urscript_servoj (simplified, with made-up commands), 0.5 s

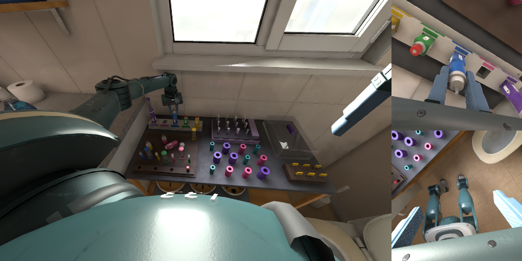R joints 133 39 -95 113 -51 98 -105, 328 -129 468, 0 0 -100, 0 -100 0, 110. L joints 72 47 -85 43 87 -76 -139, 555 483 101, 0 1 -100, -70 71 0, 25. Torso joints 444. Base. Head 32 47. Camera 97 42 604, 58 36 -73, 53 -85 0
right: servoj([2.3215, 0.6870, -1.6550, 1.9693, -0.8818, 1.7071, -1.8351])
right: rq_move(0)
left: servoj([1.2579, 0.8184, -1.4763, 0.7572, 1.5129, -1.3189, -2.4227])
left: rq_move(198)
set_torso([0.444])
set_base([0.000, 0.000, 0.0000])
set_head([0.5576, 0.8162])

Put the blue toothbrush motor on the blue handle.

left: servoj([1.2514, 0.8218, -1.4619, 0.7603, 1.5077, -1.3215, -2.2213])
left: rq_move(163)
set_base([0.000, 0.000, -0.0002])
